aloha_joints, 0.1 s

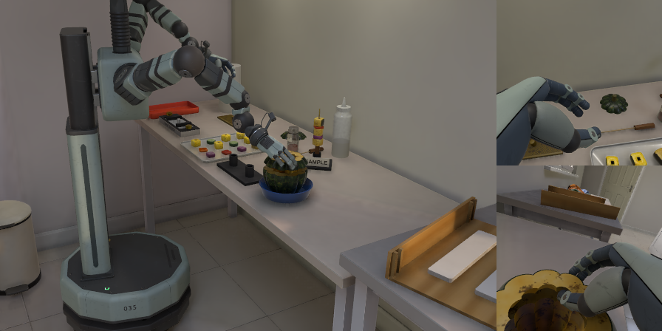R joints 137 52 13 107 52 43 51, 522 -509 124, 62 -9 -78, 6 -98 17, 23, tips 15 23 104, 19 56 105, 5 59 104, -8 37 47. L joints 162 41 28 138 34 21 35, 482 162 259, 35 -58 -74, -86 -51 0, 25, tips 13 -21 104, 20 -58 106, 5 -58 105, -9 -34 55. Torso joints 595. Base. Camera -18 -1987 747, 24 90 -37, 97 -26 1
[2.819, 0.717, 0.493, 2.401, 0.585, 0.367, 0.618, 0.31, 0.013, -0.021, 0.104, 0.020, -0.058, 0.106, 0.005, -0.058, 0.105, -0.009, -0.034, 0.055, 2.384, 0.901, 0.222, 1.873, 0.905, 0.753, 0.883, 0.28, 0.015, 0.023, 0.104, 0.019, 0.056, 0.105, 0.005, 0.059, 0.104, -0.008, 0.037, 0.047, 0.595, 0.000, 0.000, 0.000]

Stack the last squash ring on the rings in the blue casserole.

[2.820, 0.717, 0.493, 2.403, 0.586, 0.368, 0.618, 0.32, 0.013, -0.021, 0.104, 0.020, -0.059, 0.105, 0.005, -0.059, 0.105, -0.009, -0.034, 0.055, 2.342, 0.908, 0.220, 1.862, 0.869, 0.777, 0.878, 0.10, 0.017, 0.034, 0.101, 0.019, 0.053, 0.104, 0.005, 0.051, 0.101, -0.008, 0.037, 0.047, 0.595, 0.000, 0.000, 0.000]
